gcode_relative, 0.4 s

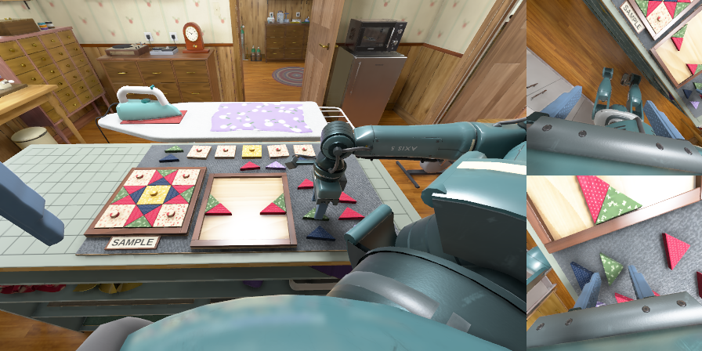R 283 -359 48, 0 0 -100, 77 -64 0, 49. L 269 106 332, 0 0 -100, 0 -100 0, 110. Base. Head -35 43. Camera 97 -48 470, 60 -42 -68, -58 -82 0

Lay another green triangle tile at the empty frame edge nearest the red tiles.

T1 G91 G1 X-0.2 Y-0.1 Z-4.1 A0.0 B0.0 C-0.5 S49.2
